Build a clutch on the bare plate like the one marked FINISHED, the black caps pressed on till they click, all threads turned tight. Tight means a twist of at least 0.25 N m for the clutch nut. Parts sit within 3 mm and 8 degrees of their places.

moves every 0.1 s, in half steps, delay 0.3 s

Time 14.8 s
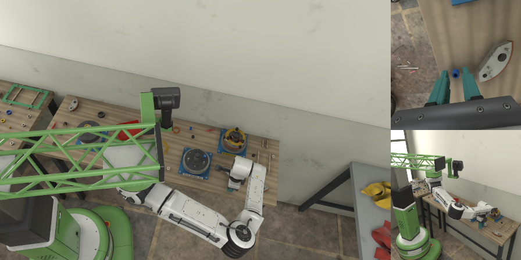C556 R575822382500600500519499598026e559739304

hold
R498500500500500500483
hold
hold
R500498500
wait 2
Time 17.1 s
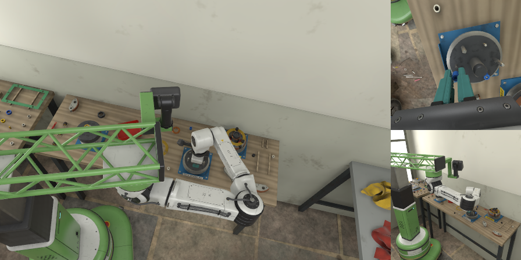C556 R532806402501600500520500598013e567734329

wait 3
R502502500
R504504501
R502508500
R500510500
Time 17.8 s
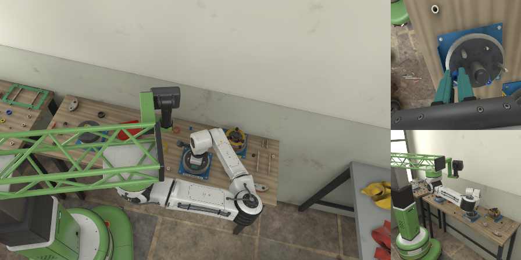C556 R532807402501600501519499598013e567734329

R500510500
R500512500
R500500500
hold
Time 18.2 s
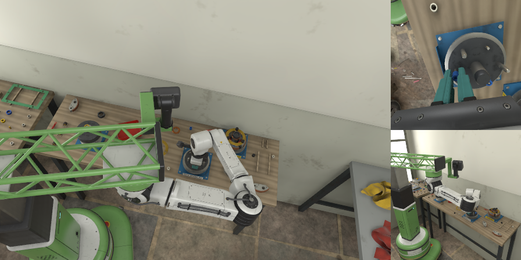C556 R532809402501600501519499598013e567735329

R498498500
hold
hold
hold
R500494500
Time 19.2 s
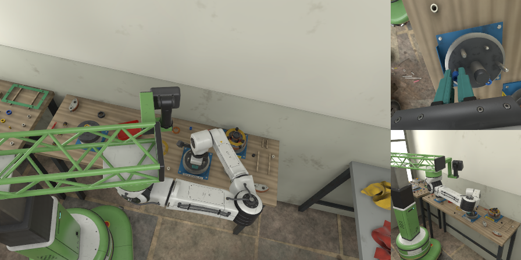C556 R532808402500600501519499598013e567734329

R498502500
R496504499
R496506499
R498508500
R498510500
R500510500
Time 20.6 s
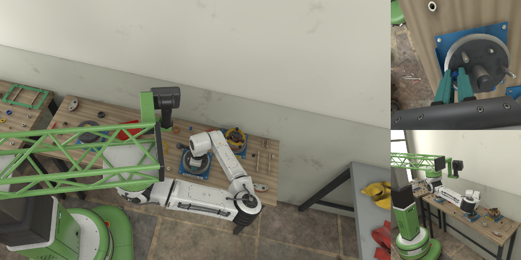C556 R532812402501600501520499598013e567737329

hold
hold
hold
R500500500500500500510
R500500500500500500507
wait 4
R500496500
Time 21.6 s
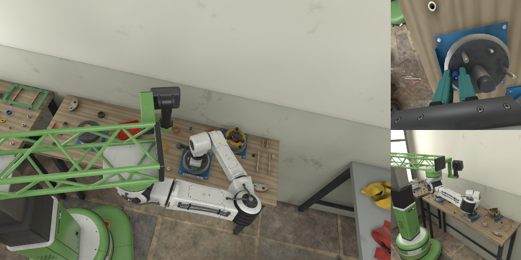C556 R532812402501600500520499598020e567737329

R498480500
R498458500
R500426500
R501404506500498500500
R496424542499484494500
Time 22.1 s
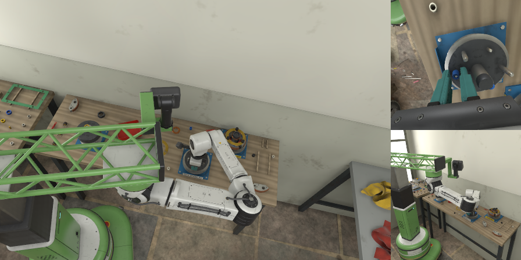C556 R531806402501600501519499598020e567734329

R494460586498468486500
R492494614497458481500
R491514620499454480500
R491528622503454478500
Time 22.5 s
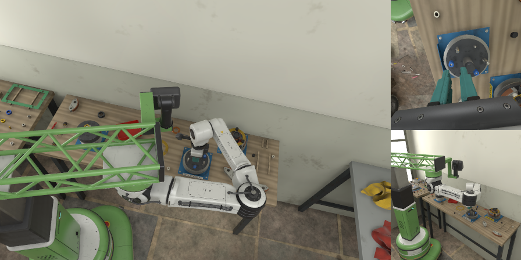C556 R531793414507600500504499600020e569723340

R491532622505454478500e477512624
R491538622507456479500
R491542620507456481500
R493546608508460483500
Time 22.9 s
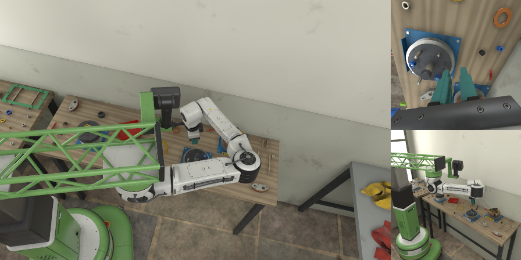C556 R529798436520598505476500597020e566723369

R493544590508466485500
R496540560507478491500
R497534536505486495500
R500522514
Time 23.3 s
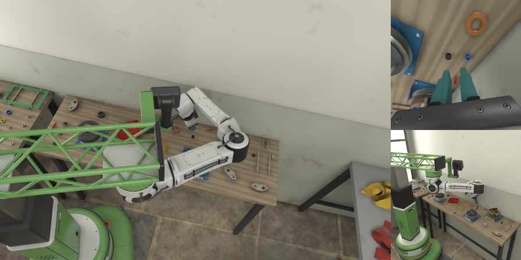C556 R528807459529594516450501586020e559727387

hold
hold
hold
R500516500500500500507
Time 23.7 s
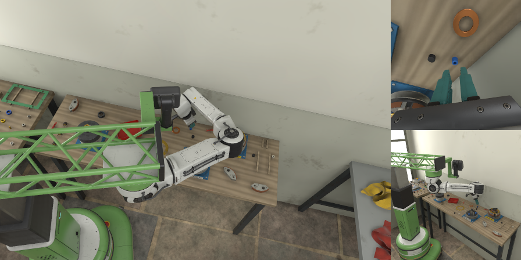C556 R527812463530593520444500583020e557729390

R502534500
R502544500
R502542500
R500532500
R500520500
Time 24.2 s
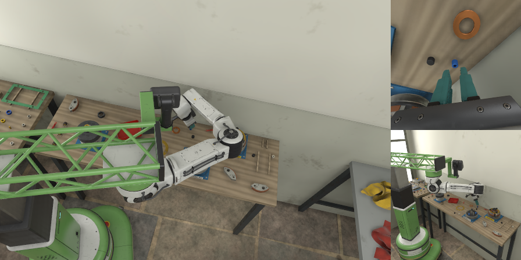C556 R527817463530593520444500583022e557733391

R500508500
hold
hold
R500498500500500500482
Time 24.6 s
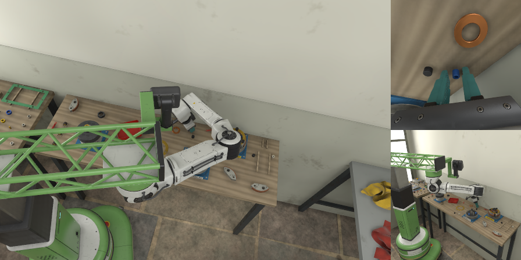C556 R528823464530593520444500583027e556736391

hold
hold
hold
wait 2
R498498498
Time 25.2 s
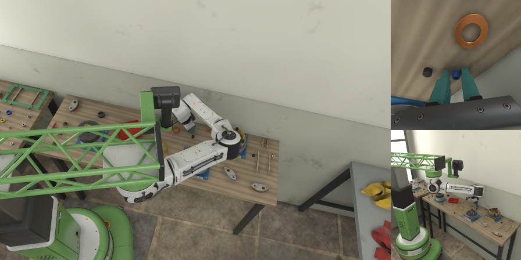C556 R528823464530593520444500583016e556736391

R499482496500504500496
R500464486500512500500e507488491
R500448458500538500500
R500442425500564500500
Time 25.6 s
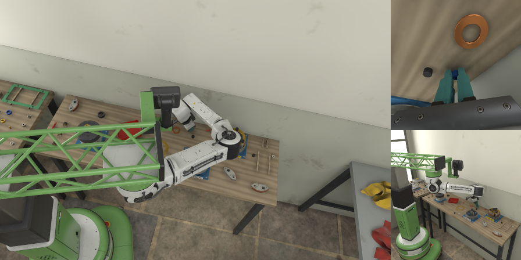C556 R527821463530593519445500584012e556735391

R499446405500580500500
R499456395498588500500
R497464393498592500500
R495472394498592500500e517500462
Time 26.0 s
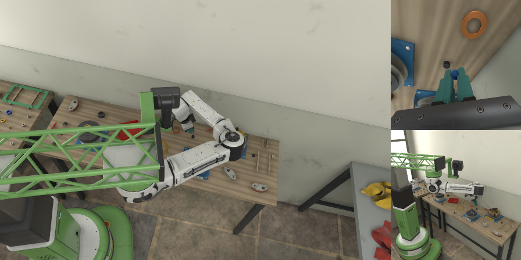C556 R527810450535593507481499598012e559731386

R496484402498584500500e515492464
R496494417498572500500e515484466
R494508439500552500500e509482477
R495518463500532500500e506492487
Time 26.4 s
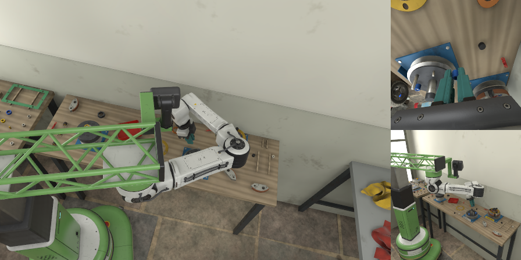C556 R527805429532593485543500590012e563730379

R498512484498516500500
hold
hold
hold
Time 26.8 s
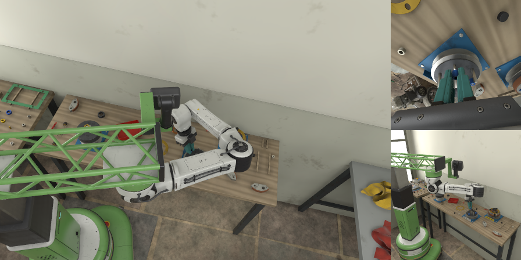C556 R526807420527593477566500575012e564728375

R500502500
R500504500502500500500
R500506500
R500508500
R500510500
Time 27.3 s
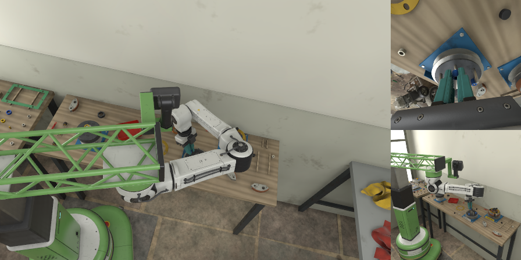C556 R526807420527593477566500575012e564729375

R500510500
R500510500
R500512500
R500512500
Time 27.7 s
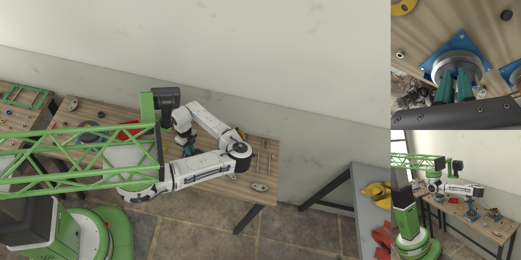C556 R526810420527593477566500575012e564730375

R498512500
R498508500
R500500500
hold
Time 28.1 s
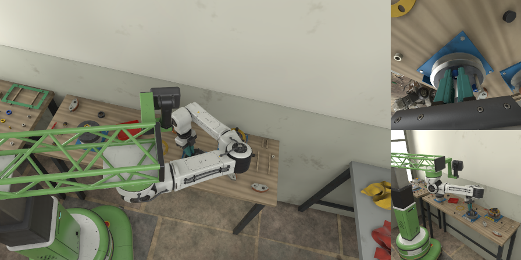C556 R526812420527593477566499575012e564731376

hold
hold
hold
hold
R498500500500500500540
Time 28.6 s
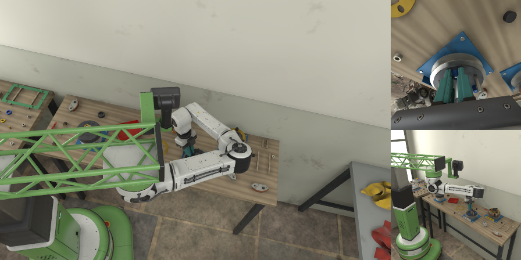C556 R526812420527593477566499575012e564731376

R498500498500500500540
R500500498500500502540
R500500500500500502540
R500500500500500500540
R500498500500500500540
R500498500500500500540
R500498500500500500540
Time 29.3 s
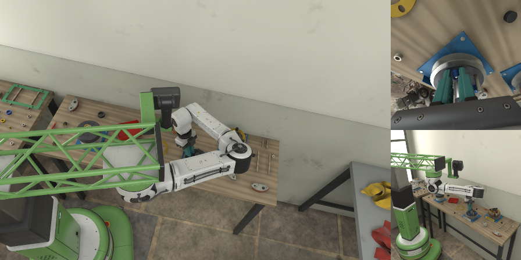C556 R526812420526594477566500575025e564731375

R500500500500500500540
R500500500500500500538
hold
hold
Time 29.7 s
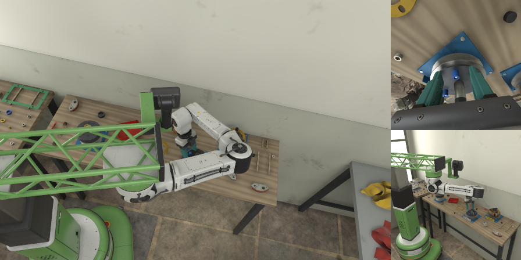C556 R526812420526594477566500575061e564731375

hold
hold
hold
hold
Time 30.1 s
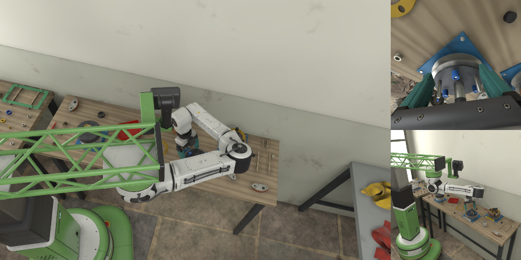C556 R526812420526594477566500575094e564731375

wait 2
R500496498
R500480498
R500458498
R515434494502506500500
R536420485504512503500
R567438467505524505500
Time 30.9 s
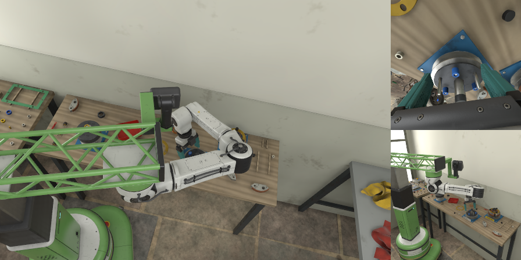C556 R526808420526594477566500575094e564729375

R595468455507534507500
R610494449509538509500
R612506449511538510500
R612514449513538508500e500522387
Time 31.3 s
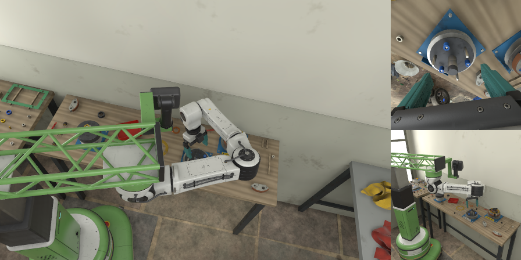C556 R539795414520595477577500564094e568720358

R614518449513540506500
R612522449512540504500
R612524451512538502500
R612526451514536502500
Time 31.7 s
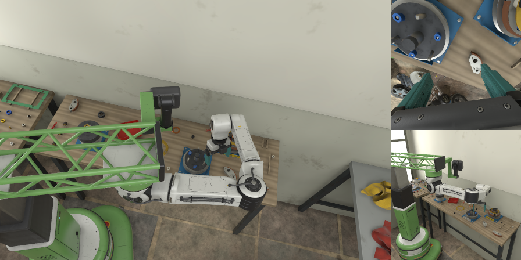C556 R563798403508598482592501540094e568724334

R612530451514538502500
R610534453512538500500
R609536455512536500500
R601538458512532498500
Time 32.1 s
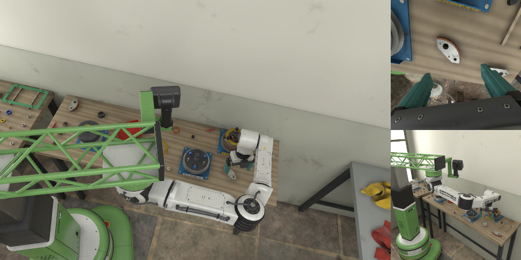C556 R586803393501599489599501513094e566729320

R588540462510530497500
R562534474508522497500
R536530487504512499500
R515518496
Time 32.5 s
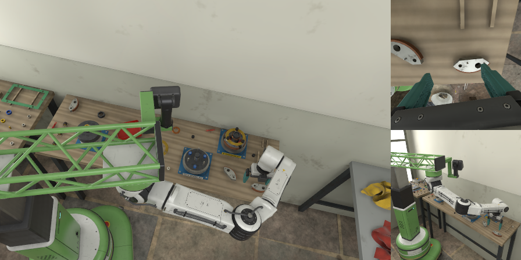C556 R607812383499600498599500489094e564736317

hold
R500498502500500498500
R500498502
hold
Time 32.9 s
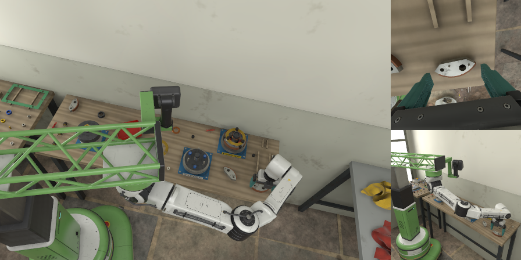C556 R612816381500600500599500483094e564739317

hold
R500508500
R498516502
R498526502500498500500
R498528500
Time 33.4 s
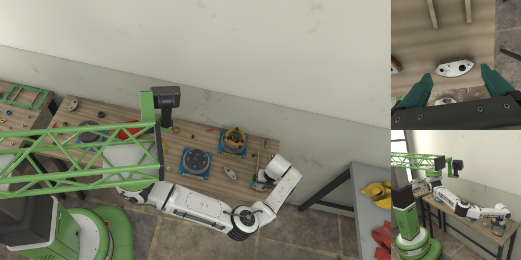C556 R612816382500600500599500483094e564739317

R500526500
R500518500
R500510500
hold
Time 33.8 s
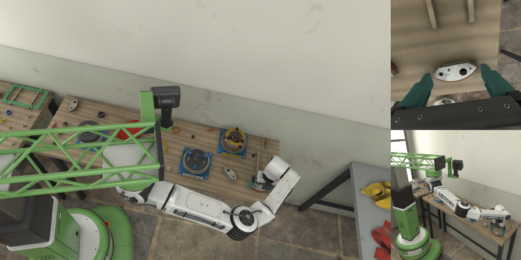C556 R612821382500600500599500484094e563742318

hold
hold
R498498500500500500487
hold
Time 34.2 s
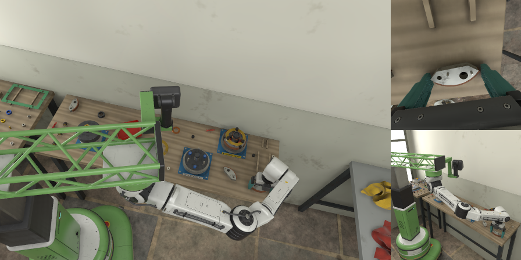C556 R612823382500600500599500484094e563743319

hold
R500500500
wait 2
R498490502
R492474503500502500500
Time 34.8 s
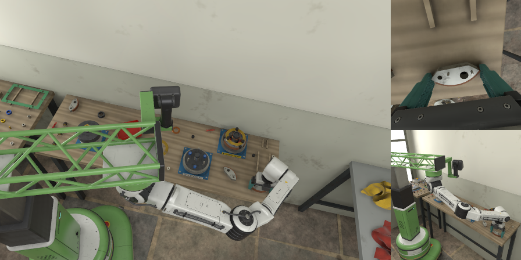C556 R612823382500600500599500484089e563743319

R471456508500506500500
R439446516500510500500
R410444524500514500500
R393446527500516502500
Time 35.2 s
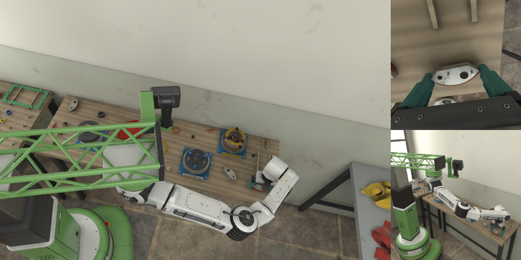C556 R610819383500600500598500482089e563740317

R387450530500518502500
R385454530500518502500
R383458530500518502500
R382462532500518502500e503492505
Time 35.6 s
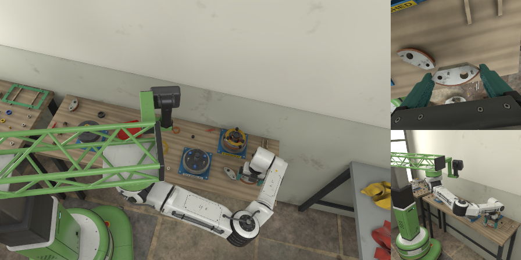C556 R589808388501600500596499471089e562733311

R380464534500518500500e508494517
R380468534500518500500
R380474532500520502500
R380480534500520502500
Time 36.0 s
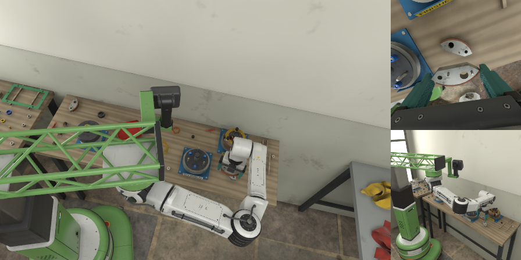C556 R565800394501600500591499459089e563730312

R385492530500518502500
R395506528500516500500
R421518519500512500500
R452526511
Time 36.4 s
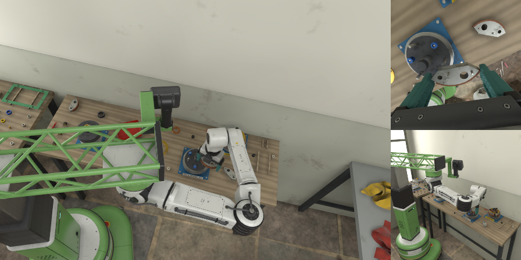C556 R540796401500600500585500447089e566730323

R479524505500504502500
hold
hold
hold
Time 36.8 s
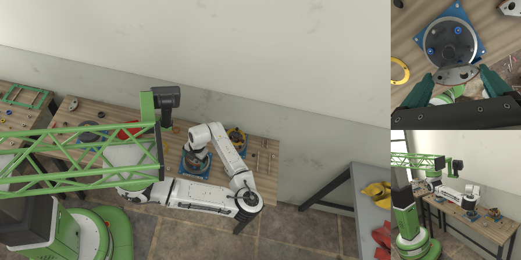C556 R528801404500600499581500441089e568734332

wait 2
R500500502502500498500
R500504502
R500506502
R500508502
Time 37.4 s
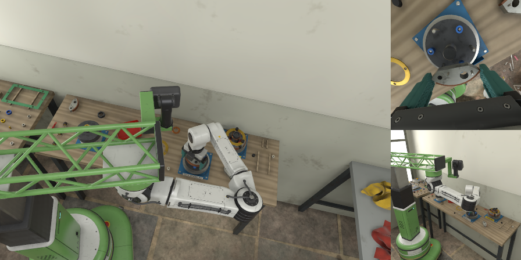C556 R528802404500600500581500441089e568734332

R500510500
R500510500
R500510500
R500512500
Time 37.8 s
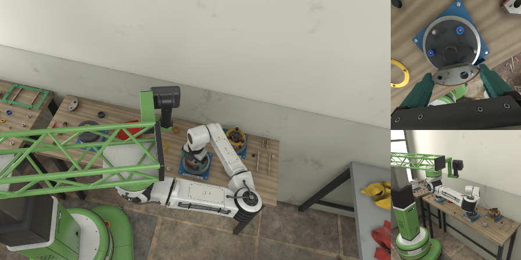C556 R528803404500600500581500441089e568735332

R500510500
R500510500
R500510500
R500510500
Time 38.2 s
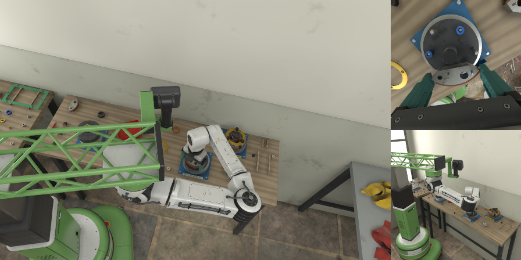C556 R529806404500600500581500441089e567737332

R500510500
R500510500
R500510500
R500510500
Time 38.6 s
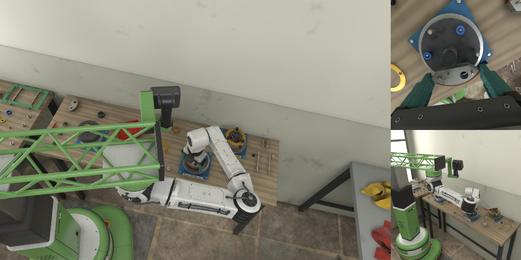C556 R529808404500600500581500442089e567738332

R500510500
R500510500
R500510500
R500508500
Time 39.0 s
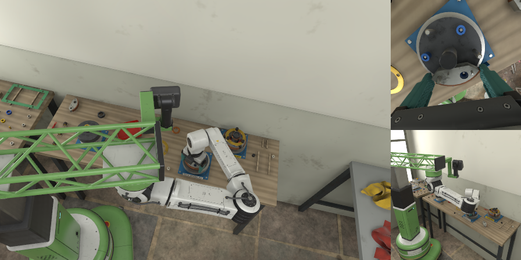C556 R529811404500600500581500441089e567740332

hold
R500498500
hold
hold
hold
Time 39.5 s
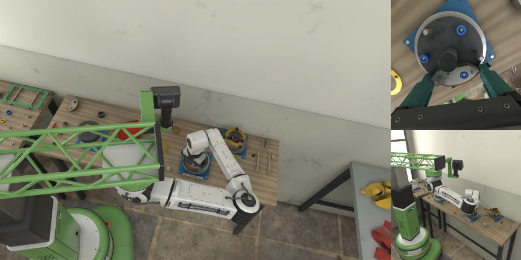C556 R529812404500600500581500442089e567740332

hold
hold
R500500500500500500510
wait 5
R498488500
R500472500
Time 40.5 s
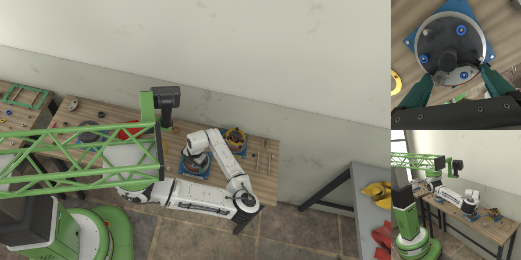C556 R529812404500600500581500442094e567740332

R510448499
R529424498500504500500
R557424496500510500500
R588448492500516500500
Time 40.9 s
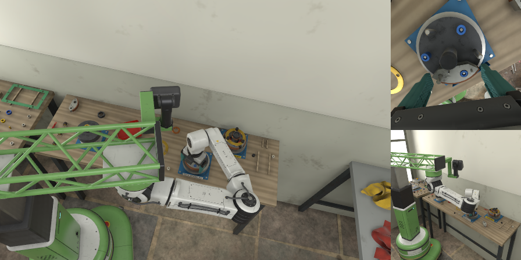C556 R529807404500600500581500442094e567737331

R610482491500518500500
R618512490500520500500
R616534492500520500500
R610550491500518500500
